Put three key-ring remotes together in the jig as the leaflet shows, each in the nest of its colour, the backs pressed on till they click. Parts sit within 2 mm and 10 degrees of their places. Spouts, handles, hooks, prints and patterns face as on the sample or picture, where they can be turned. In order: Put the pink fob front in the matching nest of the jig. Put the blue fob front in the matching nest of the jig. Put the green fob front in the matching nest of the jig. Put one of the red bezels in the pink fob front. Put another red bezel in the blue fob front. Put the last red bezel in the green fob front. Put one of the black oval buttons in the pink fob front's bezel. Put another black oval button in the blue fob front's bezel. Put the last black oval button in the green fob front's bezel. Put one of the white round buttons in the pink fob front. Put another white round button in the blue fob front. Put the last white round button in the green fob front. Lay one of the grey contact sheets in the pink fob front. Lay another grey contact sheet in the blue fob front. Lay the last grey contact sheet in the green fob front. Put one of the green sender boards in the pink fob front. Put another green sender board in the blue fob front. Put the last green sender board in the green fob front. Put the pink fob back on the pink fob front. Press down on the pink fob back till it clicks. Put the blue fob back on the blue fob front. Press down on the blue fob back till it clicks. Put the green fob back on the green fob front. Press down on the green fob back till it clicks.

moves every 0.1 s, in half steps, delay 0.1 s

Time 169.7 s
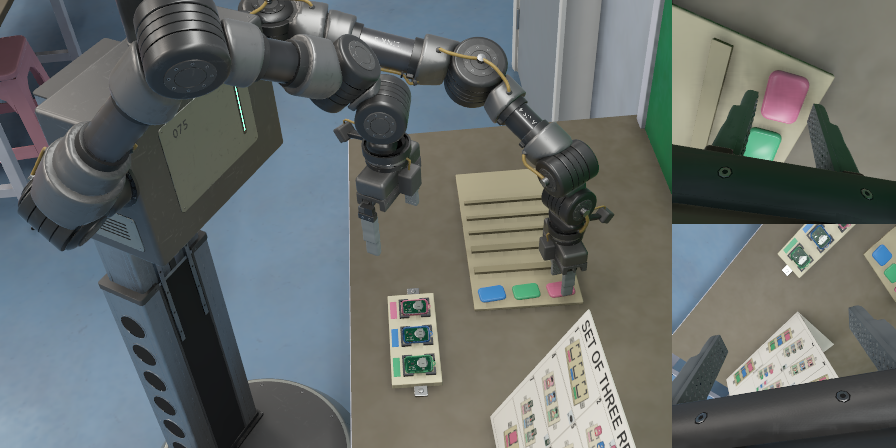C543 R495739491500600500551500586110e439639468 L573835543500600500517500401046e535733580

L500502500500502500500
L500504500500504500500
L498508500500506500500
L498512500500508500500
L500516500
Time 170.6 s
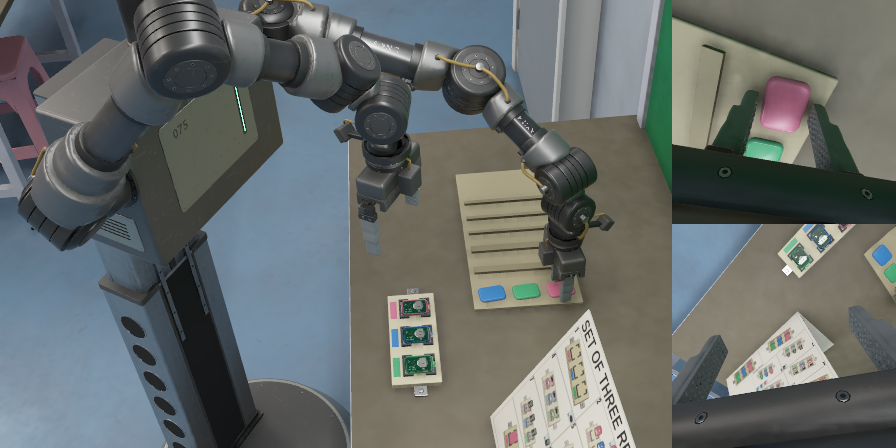C543 R495739491500600500551500586110e439639468 L573839543500600500512500401046e534736578

hold
L500500500500500500490
hold
hold
hold
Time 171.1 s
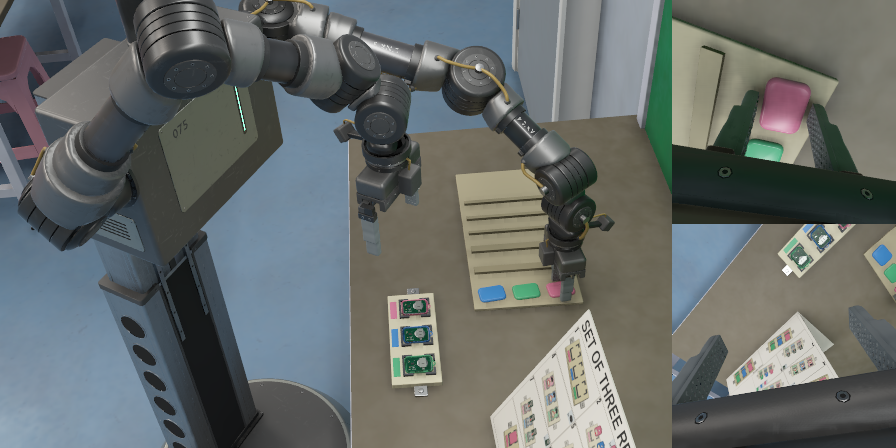C543 R495739491500600500551500586110e439639468 L573839543500600500512500401038e534736577

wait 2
L498492500
L496484499
L488472498
L476468499500502500500
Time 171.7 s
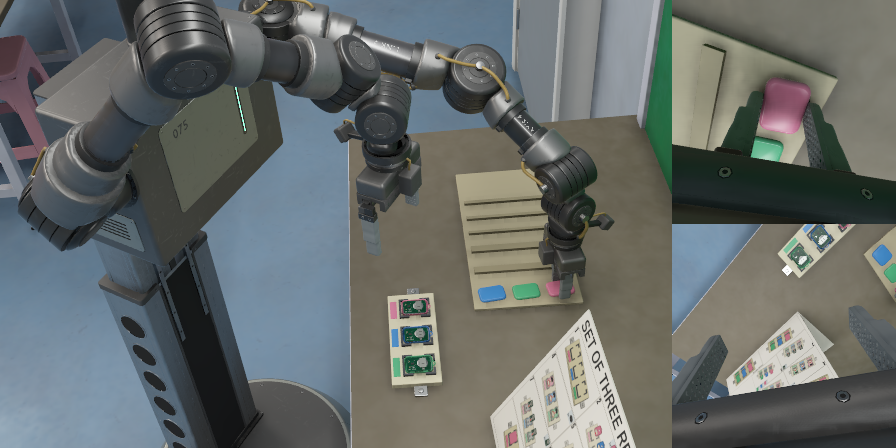C543 R495740491500600500551500586110e439639468 L572838543500600500512500401038e534735578

L452470496
L428478495500504500500
L409486490500506500500e506486545
L396494491e504492533
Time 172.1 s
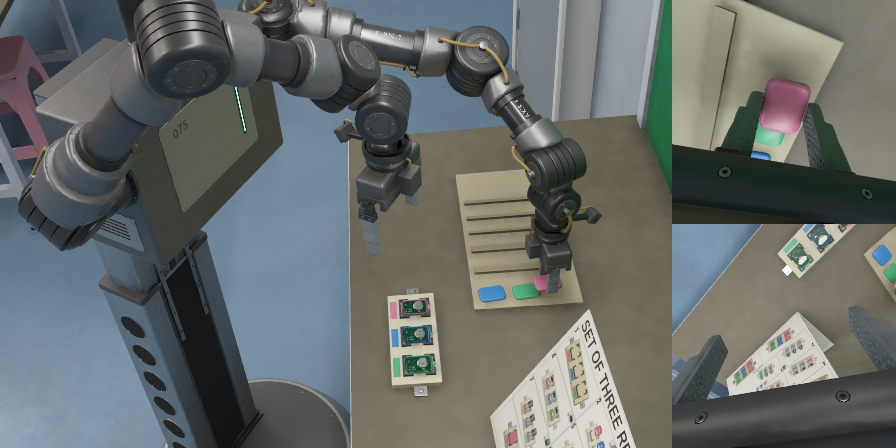C543 R495740491500600500551500586110e439639468 L564832542500600500511500401038e537731586

L392500490500504502500
L390500490500506502500
L392500490500506502500
L390500490500506502500
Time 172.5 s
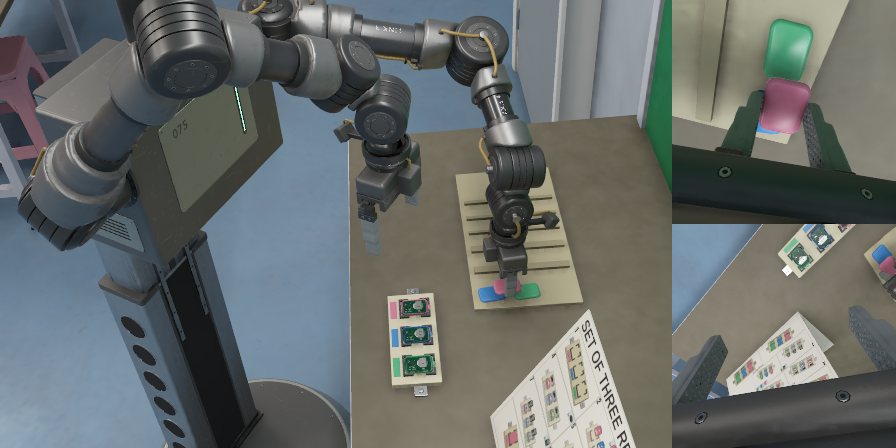C543 R495739491500600500551500586110e439639468 L544832540501600500507500400038e537730592

L392500490500506500500
L393500488500506500500
L394500490
L400500491500504502500e493516463
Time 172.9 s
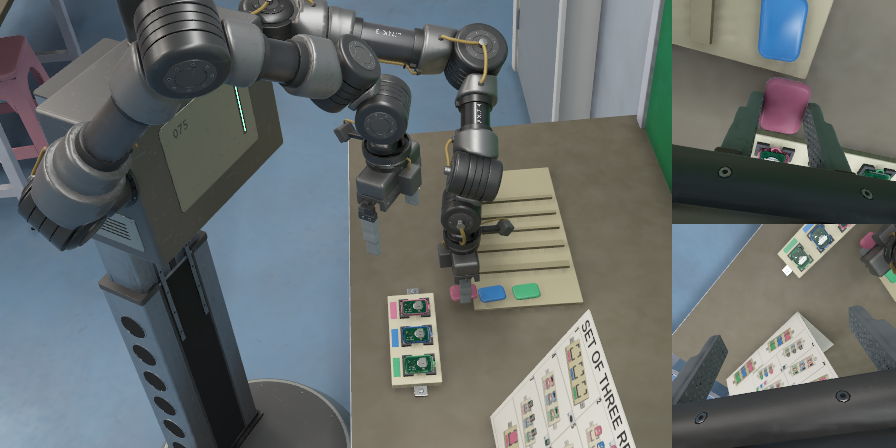C543 R495739491500600500551500586110e439639468 L522832538501600500503500400038e536734590

L412502493502504502500
L428504493500504502500
L450508496
L470512498500502500500
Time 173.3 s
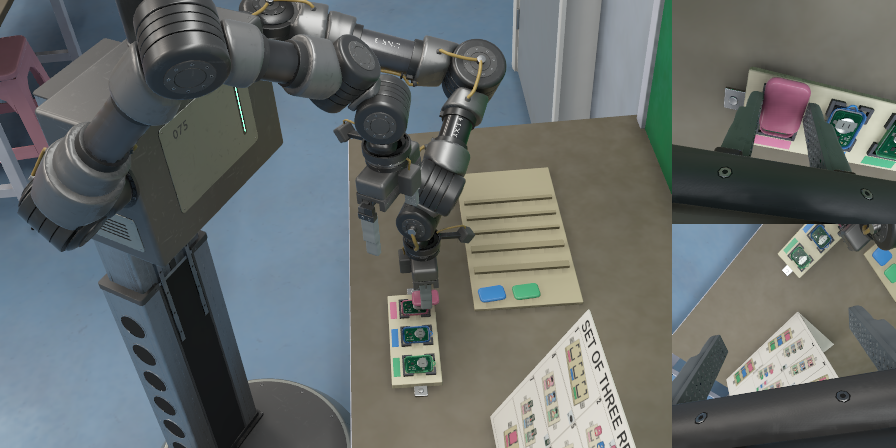C543 R495739491500600500551500586110e439639468 L505832536500600500501500400038e535737583

L486512498
L494514499
L498512500
L500508500
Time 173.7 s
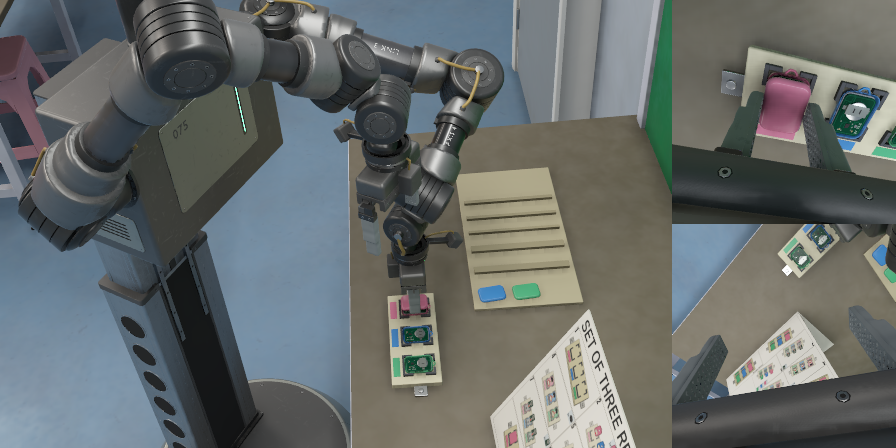C543 R495739491500600500551500586110e439639468 L501834536500600500500500400038e533740581

hold
hold
L500500500
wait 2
L500502500
L500504500
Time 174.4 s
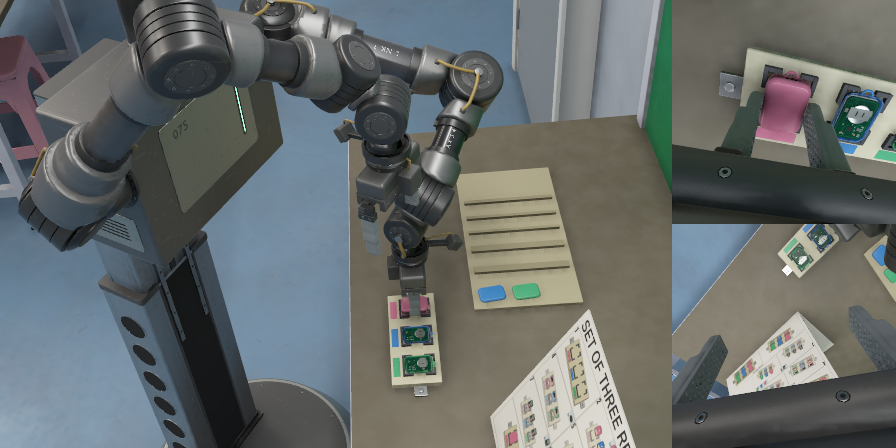C543 R495739491500600500551500586110e439639468 L501835536500600500500500400038e533741581

L500504500
L498504500
L498502500
hold
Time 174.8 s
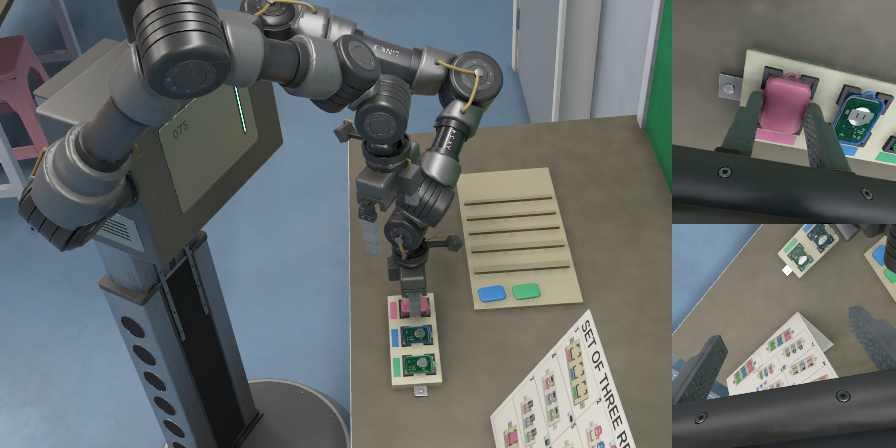C543 R495739491500600500551500586110e439639468 L501836536500600500500500400038e533741581

hold
L500500500500500500504
hold
hold
hold
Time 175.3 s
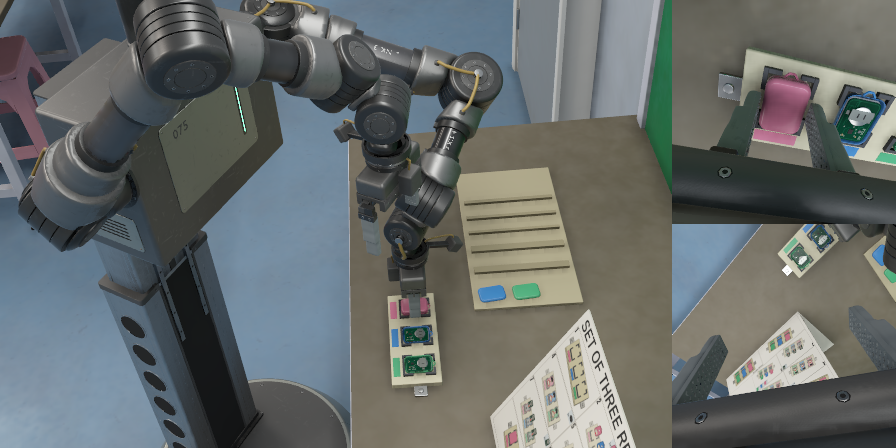C543 R495739491500600500551500586110e439639468 L501836536500600500500500400042e533741581

L500496500
L500492500
L500488500
L500488500
L500492500
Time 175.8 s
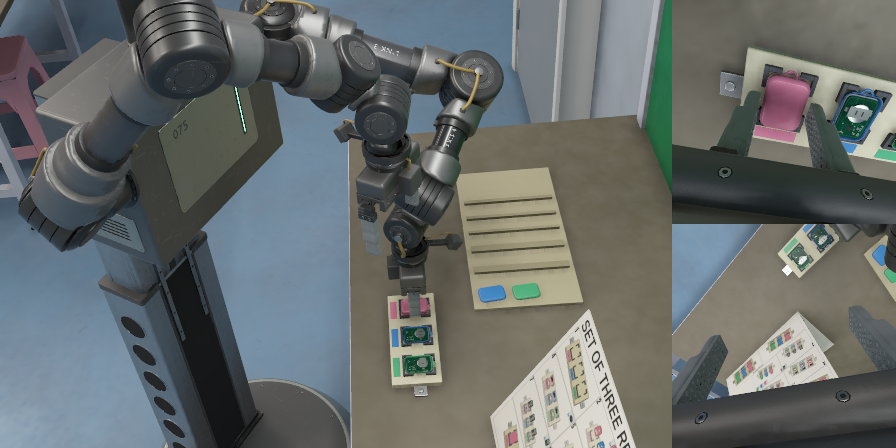C543 R495739491500600500551500586110e439639468 L501835536500600500500500400042e533741581

hold
hold
L500500500500500500474
hold
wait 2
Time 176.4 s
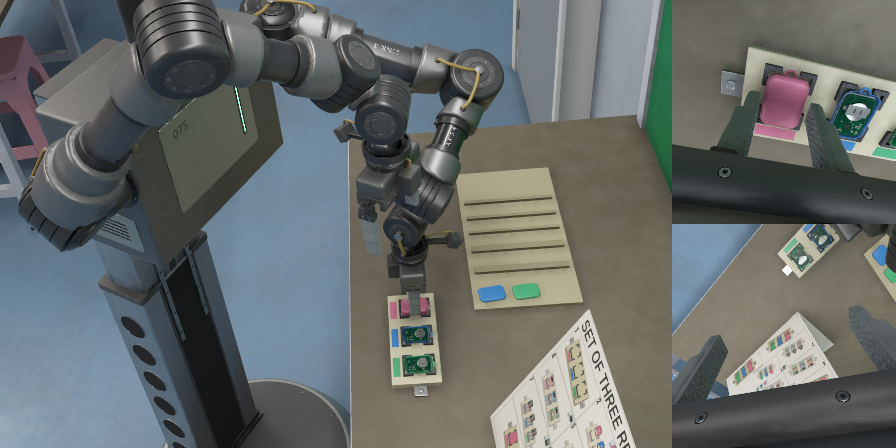C543 R495739491500600500551500586110e439639468 L501834536500600500500500400038e533740581

hold
hold
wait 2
L498504500
L498510500
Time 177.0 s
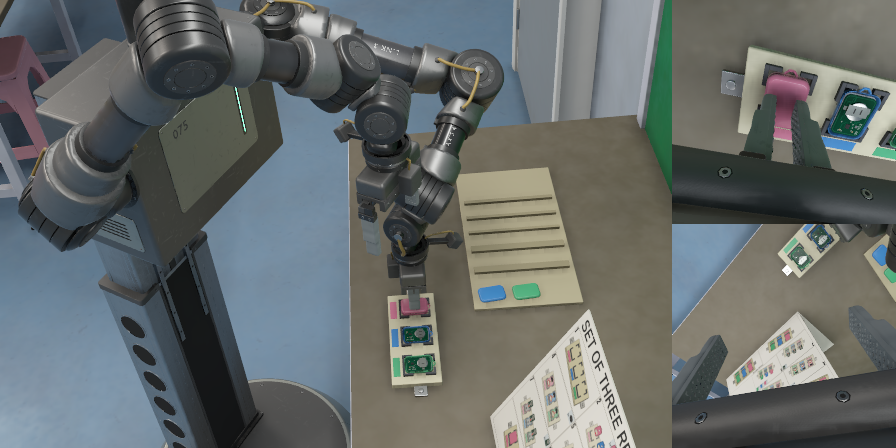C543 R495739491500600500551500586110e439639468 L501834536500600500500500400016e533740581

L500514500
L500516500
L500516500
L500518500
